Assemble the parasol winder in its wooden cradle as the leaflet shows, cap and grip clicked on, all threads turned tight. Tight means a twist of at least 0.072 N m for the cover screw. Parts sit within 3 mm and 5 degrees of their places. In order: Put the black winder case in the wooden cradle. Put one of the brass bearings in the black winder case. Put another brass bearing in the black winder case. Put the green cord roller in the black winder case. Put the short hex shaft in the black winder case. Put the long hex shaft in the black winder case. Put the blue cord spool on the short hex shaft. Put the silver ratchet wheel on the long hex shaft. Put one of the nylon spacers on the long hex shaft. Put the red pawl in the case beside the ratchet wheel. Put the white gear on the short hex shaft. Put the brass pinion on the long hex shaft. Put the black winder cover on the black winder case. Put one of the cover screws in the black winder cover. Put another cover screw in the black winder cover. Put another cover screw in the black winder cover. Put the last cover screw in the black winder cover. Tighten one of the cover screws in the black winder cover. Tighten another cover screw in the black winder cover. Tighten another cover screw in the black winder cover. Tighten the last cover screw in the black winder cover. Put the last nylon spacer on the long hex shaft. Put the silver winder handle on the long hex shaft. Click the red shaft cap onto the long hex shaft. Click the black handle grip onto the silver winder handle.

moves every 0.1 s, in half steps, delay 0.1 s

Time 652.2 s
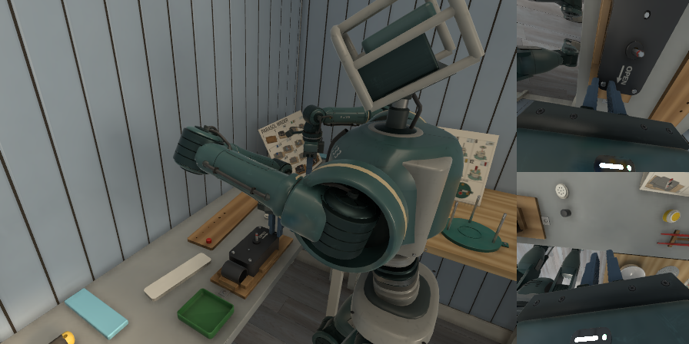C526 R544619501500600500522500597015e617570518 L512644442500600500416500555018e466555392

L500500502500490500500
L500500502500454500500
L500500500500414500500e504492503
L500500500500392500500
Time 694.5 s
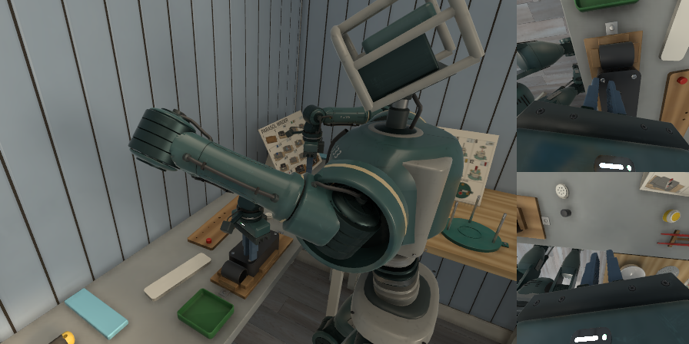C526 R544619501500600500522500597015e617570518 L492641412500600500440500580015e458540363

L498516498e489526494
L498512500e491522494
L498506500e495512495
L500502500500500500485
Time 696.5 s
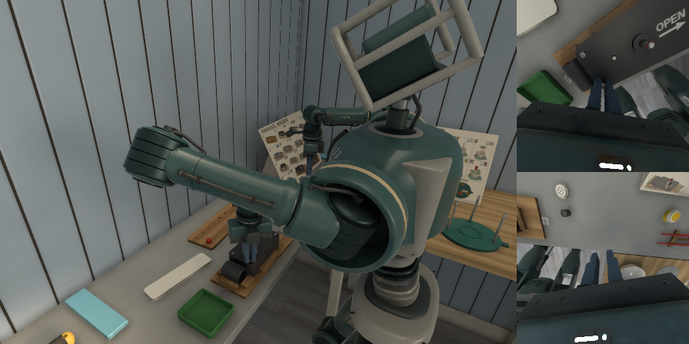C526 R544619501500600500522500597015e617570518 L491644412500600501599500513007e455546361

L500500498498612500500e495514493
L500500498500612500500
L500500498500612500500
L500500498500612500500
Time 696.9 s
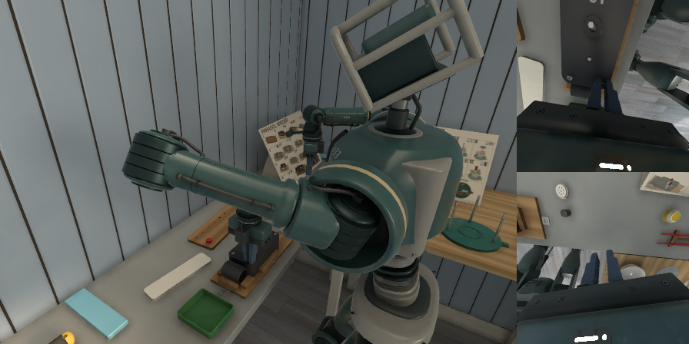C526 R544619501500600500522500597015e617571518 L492644412500600501576500436007e455547361

L500500498498612500500
L500500498498612500500e503492507
L500500498500612500500
L500500498500612500500
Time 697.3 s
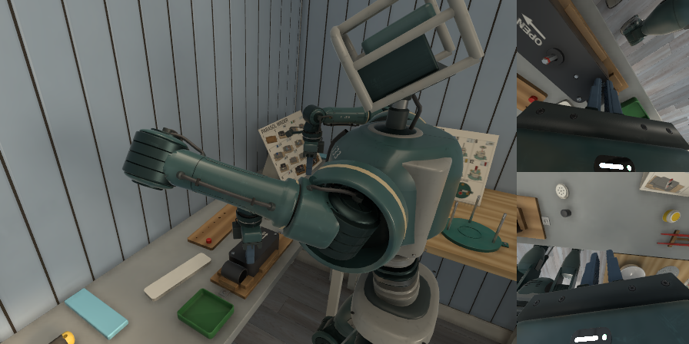C526 R544619501500600500522500597015e617570518 L492644412500600500504500400007e455547361

L500500498500612500500e503492505
L500500500500612500500
L500500500500614500500
L500500498498614500500
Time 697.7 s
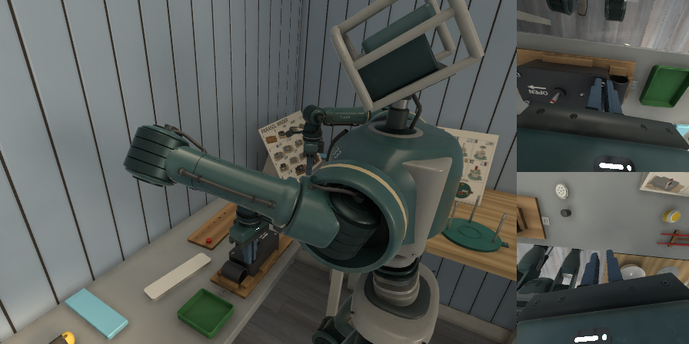C526 R544619501500600500522500597015e617570518 L492644412500600500429501430007e455546361

L502500498498612500500
L502500498500612500500e495514493
L500500498500612500500
L500500500500604500500
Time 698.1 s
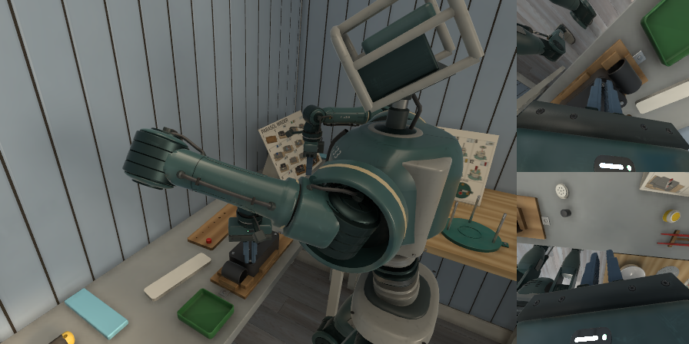C526 R544619501500600500522500597015e617570518 L492644412500600500400500505007e455547361

L500500500500566500500
L500500500500526500500
hold
hold
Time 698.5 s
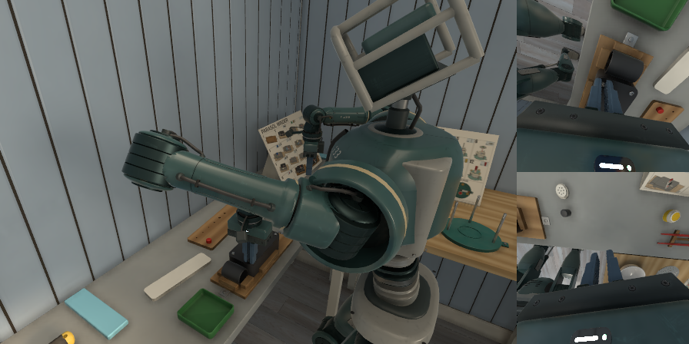C526 R544619501500600500522500597015e617570518 L492644412500600500410500544007e455547361

L500500500500500500510
L500500500500500500507
hold
hold
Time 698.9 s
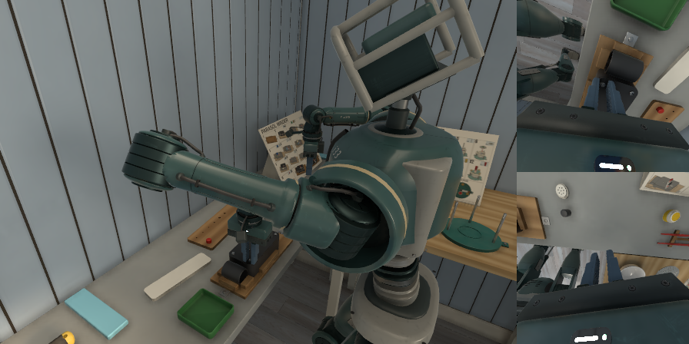C526 R544619501500600500522500597015e617570518 L492644412500600500410500544014e455547361

L500500500500492500500
L500500500500450500500
L500500500500406500500e500502500
L500500500500384500500
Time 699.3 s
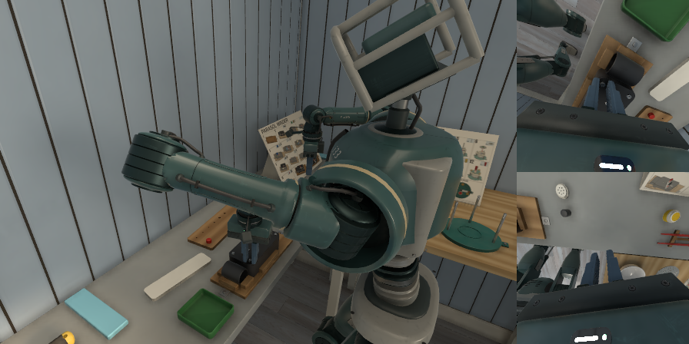C526 R544619501500600500522500597015e617570518 L492644412500600500402500520014e455548360

L500500500500380500500
L500500500500380500500e497506495
L500500500500380500500
L500500500500380500500
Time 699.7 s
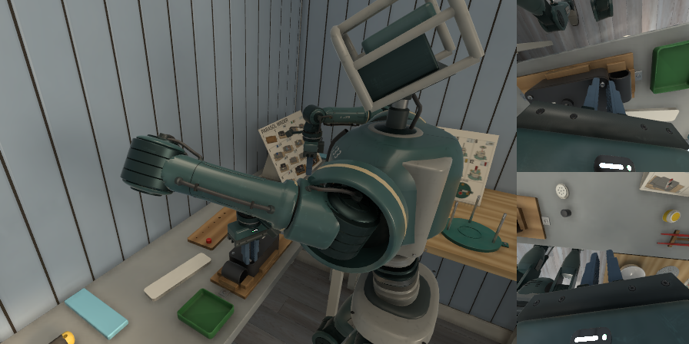C526 R544619501500600500522500597015e617570518 L492644412500600500422500437014e454549360

L500500500500378500500e499506496
L500500500500378500500
L500500500500380500500
L500500500500380500500e497508495
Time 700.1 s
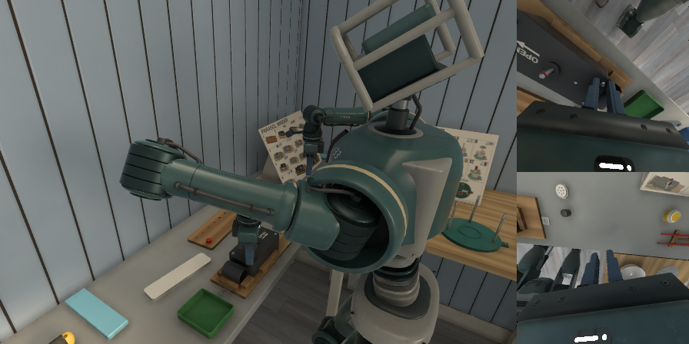C526 R544619501500600500522500597015e617571518 L492644412500600500500500400014e454551359

L500500500500380500500
L500500500500380502500
L500500500500380502500e498508498
L500500500500380500500
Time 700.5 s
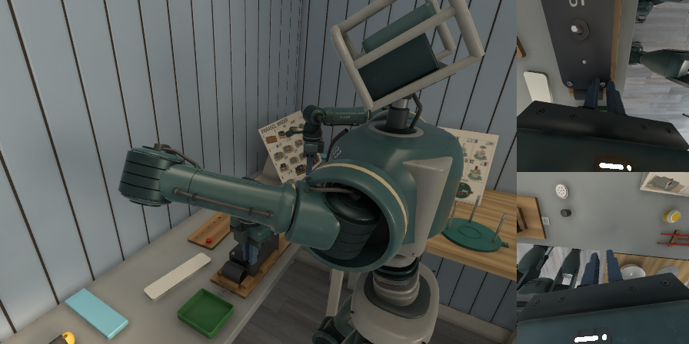C526 R544619501500600500522500597015e617570518 L492644412500600500578500437014e453553358

L500500500502380500500e499506496
L500500500500380500500
L500500500500380500500
L500500500500380500500e499510496
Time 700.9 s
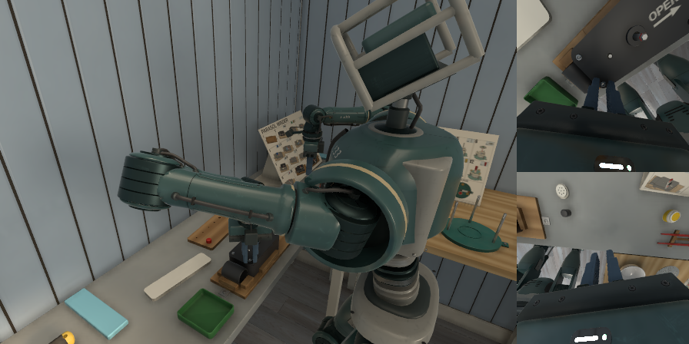C526 R544619501500600500522500597015e617570518 L492644412500600500598500521014e453554357

L500500500500380502500
L500500500500380502500
L500500498500380500500e500510498
L500500498500380500500
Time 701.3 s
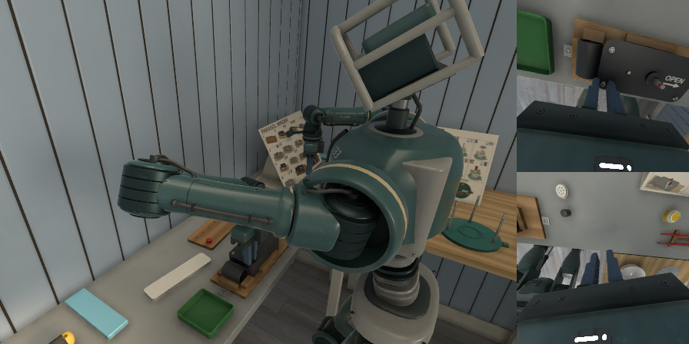C526 R544619501500600500522500597015e617570518 L492644412500600500546500589014e452557356

L500500500500380500500
L500502500500382500500e499512496
L500500500500388500486
L500500500500428500500
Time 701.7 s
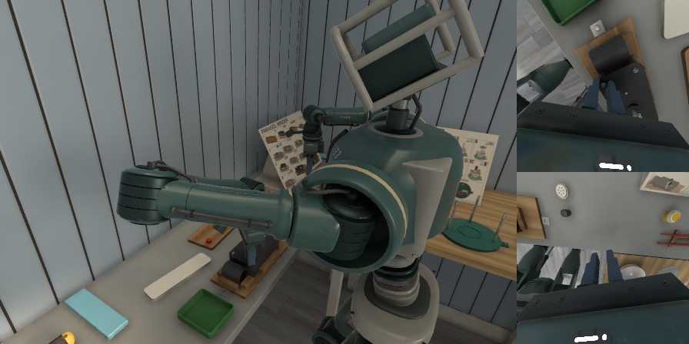C526 R544619501500600500522500597015e617570518 L492644411500600500461500592014e452559355

L500500500500474500500
hold
L500500500500508500500
L500502500500550500500
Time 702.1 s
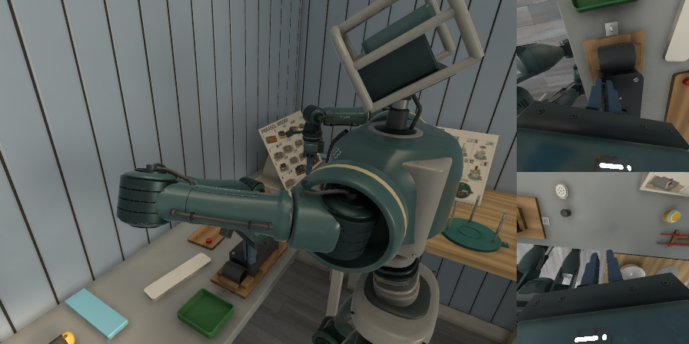C526 R544619501500600500522500597015e617570518 L492644412500600500442500582007e452560354

L500502500500594500500e501486506
L500500498500616500500
L500500498500620500500
L500500498500622500500e503486507
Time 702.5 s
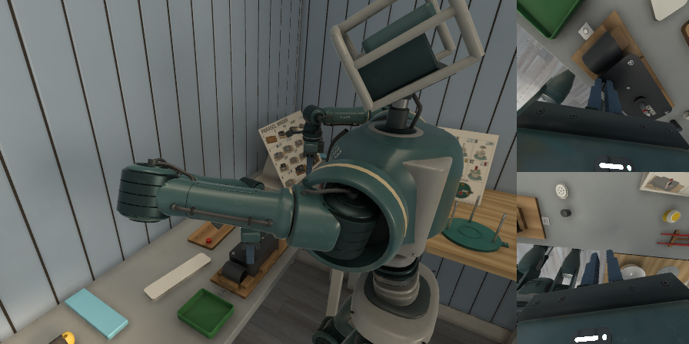C526 R544619501500600500522500597015e617570518 L492644412500600500507500600007e452559355

L500500498500620500500
L500500498500620500500
L500500498498620500500
L500500498498620500500e503486509
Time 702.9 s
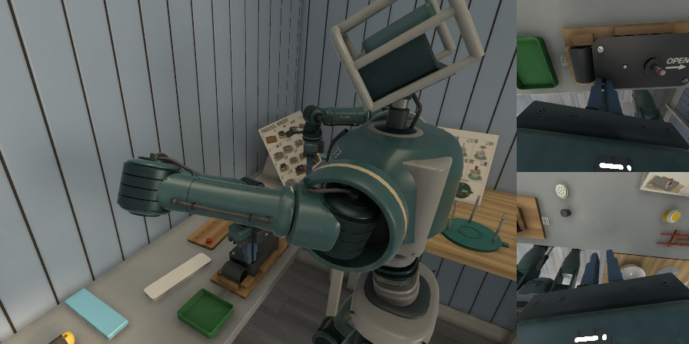C526 R544619501500600500522500597015e617570518 L492644412500600501582500557007e452556356

L500500498500620500500
L500500498500620500500
L498500498500620500500e503484505
L498500498500620500500
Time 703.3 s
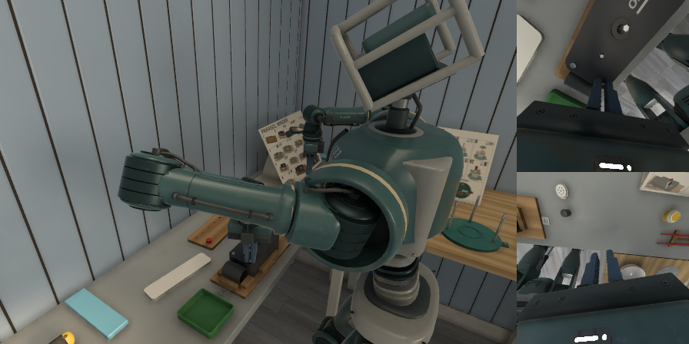C526 R544619501500600500522500597015e617570518 L492644412500600501596500473007e453555357

L498500498500620502500
L498500498500622502500
L498500498498622500500e503488507
L498500498498620500500
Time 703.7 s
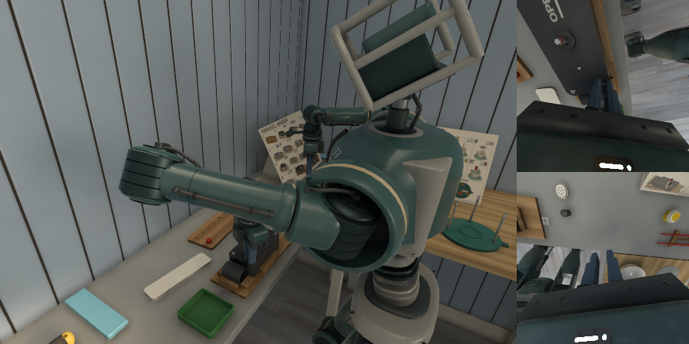C526 R544619501500600500522500597015e617570518 L492644412500600501539501408007e453552358

L498500498500620500500
L498500498500620502500e503488507
L498500500500620502500
L498500500500620500500
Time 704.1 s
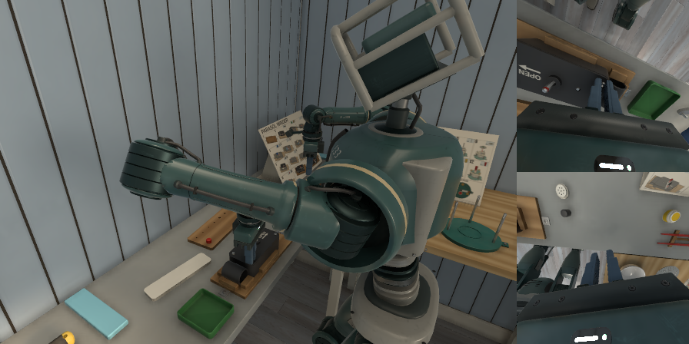C526 R544619501500600500522500597015e617570518 L492644412500600500453500412007e454550359

L498500500498620500500e503490507
L498500500500622500500
L498500500500622500500
L498500500500620500500e505490507
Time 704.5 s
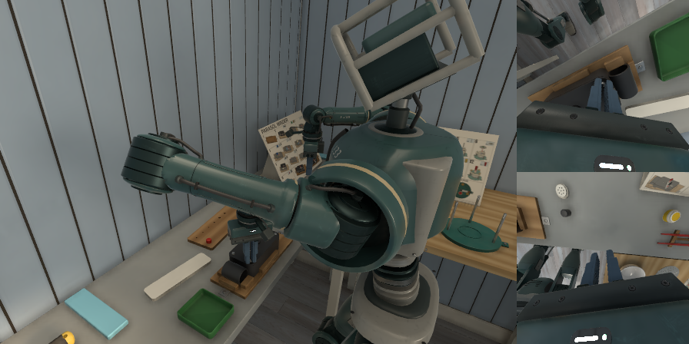C526 R544619501500600500522500597015e617570518 L492644412501600500402500481007e454549360

L500500500500612500500
L500500500500572500500
L500500500500528500500
hold
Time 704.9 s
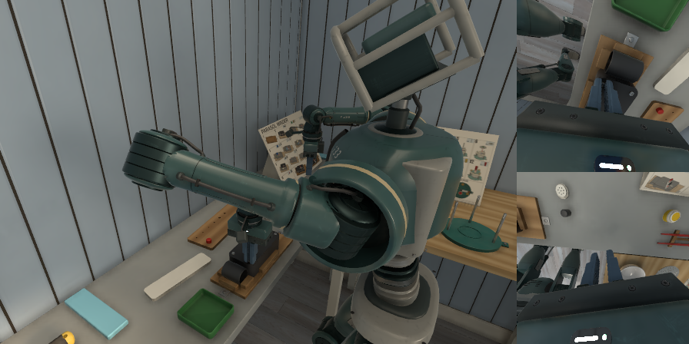C526 R544619501500600500522500597015e617570518 L492644412500600500410500544007e455547361

hold
L500500500500500500510
L500500500500500500507
hold
hold
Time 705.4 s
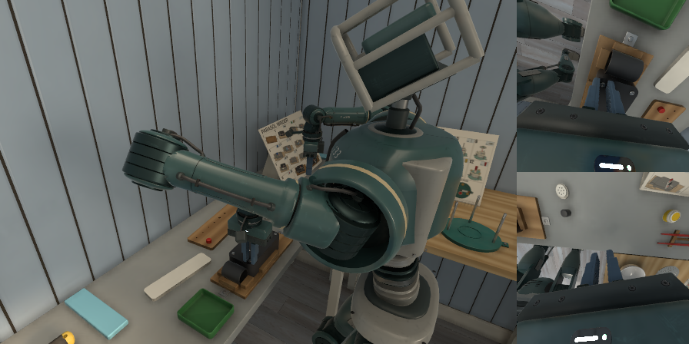C526 R544619501500600500522500597015e617570518 L492644412500600500411500545015e455547361

L500500500500492500500
L500500500500450500500
L500500500500406500500e498502498
L500500500500384500500
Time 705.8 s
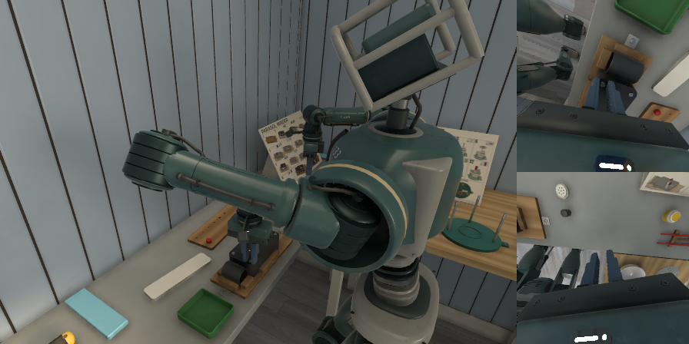C526 R544619501500600500522500597015e617570518 L492644412500600500405500531014e455548361

L500500500500380500500
L500500500500380500500e499506496
L500500500500378500500
L500500500500378502500
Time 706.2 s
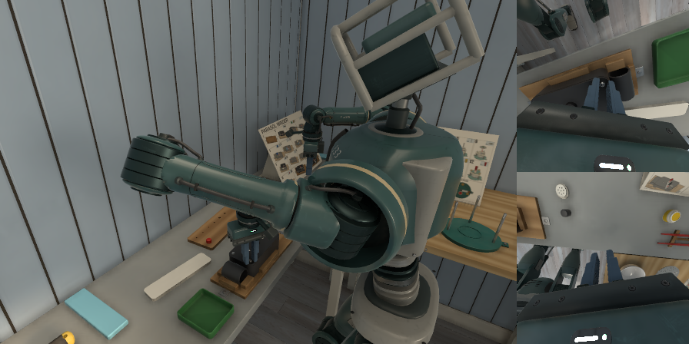C526 R544619501500600500522500597015e617570518 L492644412501600500415500447014e454549360

L500500500500380500500e498508498
L500500500500380500500
L500500500500378500500
L500502500500378500500e498508498
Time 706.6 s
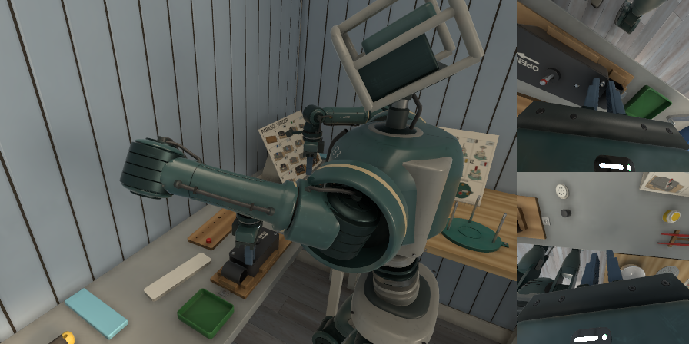C526 R544619501500600500522500597015e617570518 L492644412500600500488500401014e454550359

L500500500500380500500
L500500500500380502500
L500500500500380502500
L500500500502380500500e500508498
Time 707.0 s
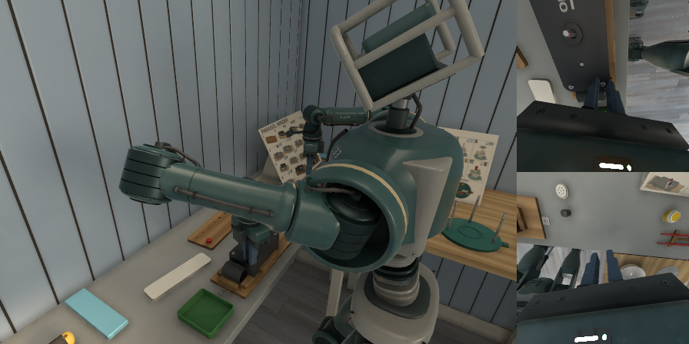C526 R544619501500600500522500597015e617570518 L492644412500600500570500428014e453553358

L500500500502380500500
L500500500500380500500
L500500500500378500500e497510493
L500500500500380500500
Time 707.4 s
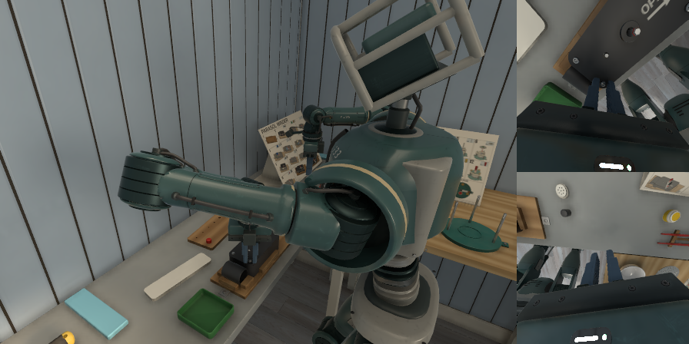C526 R544619501500600500522500597015e617570518 L492644412500600500600500509014e453555357

L500500500500380500500
L500500498500380500500e499510496
L500500498500380502500
L502500500500378502500e498508500
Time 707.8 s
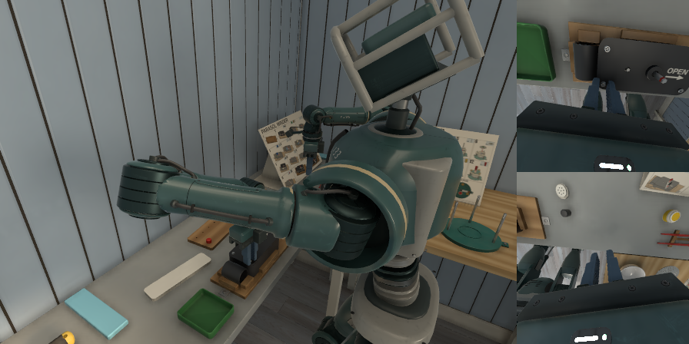C526 R544619501500600500522500597015e617570518 L492644411500600500556500583014e452557356

L502502500500378500500
L500500500500380500500e499512496
L498500500500388500486
L500500500500430500500
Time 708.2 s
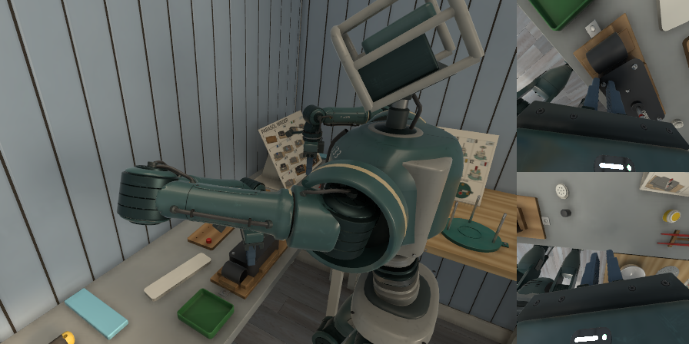C526 R544619501500600500522500597015e617570518 L492644411500600500470500595014e452560355

L500500500500474500500
hold
L500500498500508500500
L500500498500550500500e503490507
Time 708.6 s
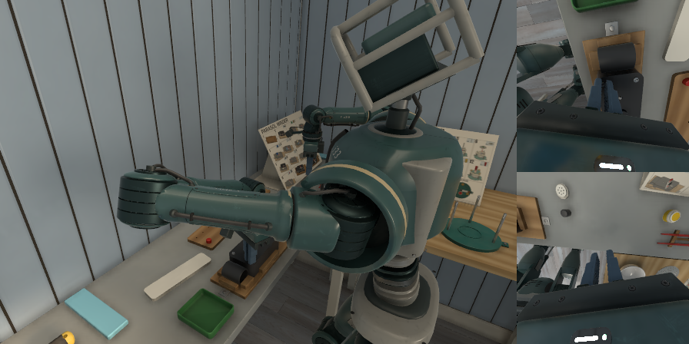C526 R544619501500600500522500597015e617570518 L492644412500600500442500581007e452561354

L500502498498594500500
L500500498498616500500
L500500498498622500500e503486509
L500500498500622500500
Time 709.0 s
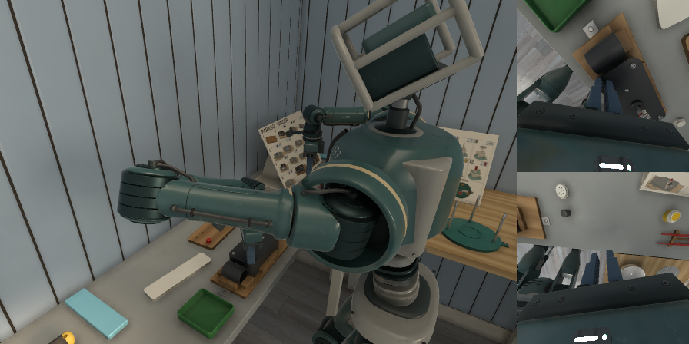C526 R544619501500600500522500597015e617570518 L492644412500600500494500600007e452559355

L500500498500622500500
L500500498498622500500e501486504
L500500498498622500500
L500500498498620500500e501486504
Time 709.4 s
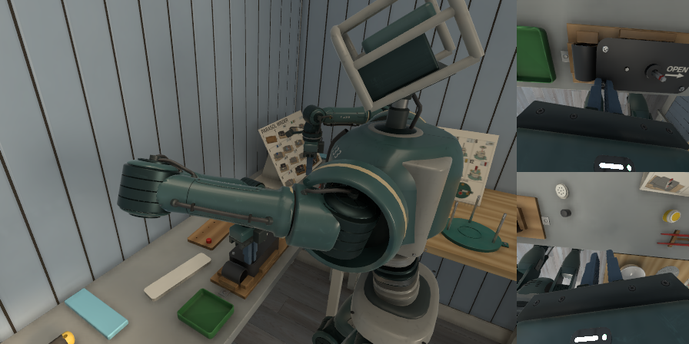C526 R544619501500600500522500597015e617570518 L492644412500600500575500566007e452557356

L500500498500622500500
L500500498500622500500e505486509
L500500498498620500500
L498500498498620500500
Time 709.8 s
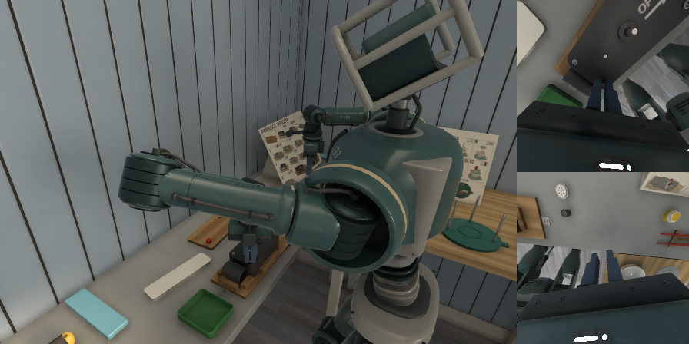C526 R544619501500600500522500597015e617570518 L492644412500600501599500484007e453554357

L498500498500622500500e504486503
L498500498500620500500
L498500498498620500500
L498500498498622500500
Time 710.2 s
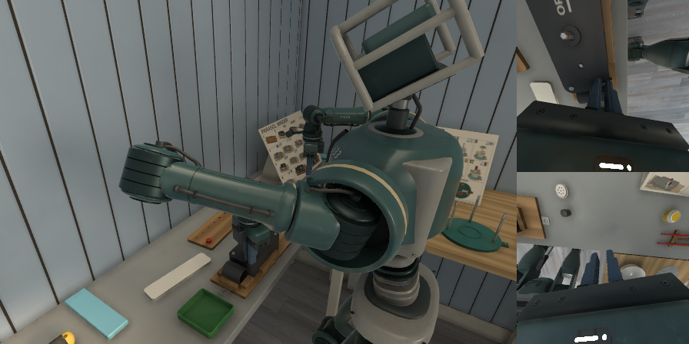C526 R544619501500600500522500597015e617570518 L492644412500600501550501413007e453552358

L498500498500622500500e503488505
L498500498500620502500
L498500500500620502500
L498500500498622500500e503490507
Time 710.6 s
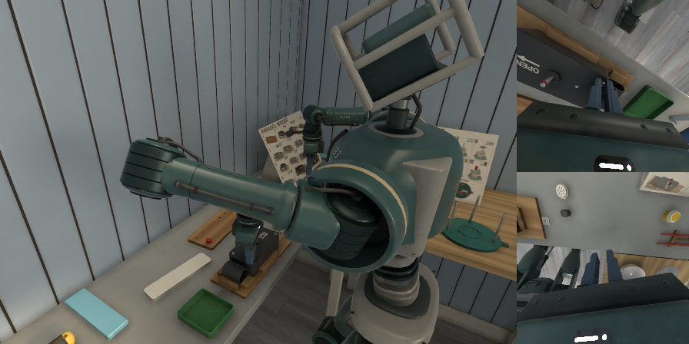C526 R544619501500600500522500597015e617570518 L492644412500600501464501407007e454550359

L498500500498622500500
L498500500500622500500
L498500500500620500500e503490507
L498500500500620500500
